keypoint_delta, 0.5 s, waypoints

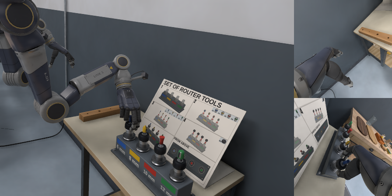R -21 396 784, 0 100 0, 46 0 -89, 45, tips 15 16 124, 24 76 125, 7 76 125, -10 43 56, -22 42 51. L -455 310 1253, 0 100 0, -89 0 -45, 96, tips 15 12 123, 21 -106 124, 4 -106 125, -13 -107 122, -28 -104 102. Base. Camera 529, 4 34 94, 99 -11 0

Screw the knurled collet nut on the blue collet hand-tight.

R499501501486499496514499503t500500500i500500500m500502500r500497508l500497505 L500500501499500499499500499 B500500500
